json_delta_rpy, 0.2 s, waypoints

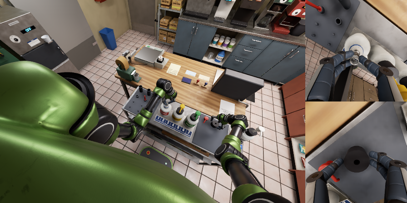R 625 -328 32, 0 -1 -100, -47 -88 1, 63, tips 0 -40 146, 12 39 147, -12 39 147. L 521 125 199, -4 7 -100, 47 -88 -8, 10, tips 0 14 145, 12 -14 146, -12 -13 146. Base. Camera 94 31 933, 44 24 -86, 48 -88 0

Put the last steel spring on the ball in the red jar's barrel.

{"right": {"position": {"x": 0.5, "y": -0.3, "z": 0.3}, "rotation": {"roll": 0.1, "pitch": 0.4, "yaw": 0.0}, "thumb": {"thumb_x": 0.0, "thumb_y": 0.7, "thumb_z": -0.6}, "index": {"index_x": 0.0, "index_y": 1.1, "index_z": -0.4}, "middle": {"middle_x": 0.0, "middle_y": 0.4, "middle_z": 0.0}}, "left": {"position": {"x": 0.0, "y": 0.0, "z": -10.0}, "grip": 0.00, "thumb": {"thumb_x": 0.0, "thumb_y": -13.3, "thumb_z": -5.2}, "index": {"index_x": 0.0, "index_y": 12.8, "index_z": -5.0}, "middle": {"middle_x": 0.0, "middle_y": 10.1, "middle_z": -4.2}}, "base": {"forward": -0.2, "left": 0.1, "turn_left": 0.0}}
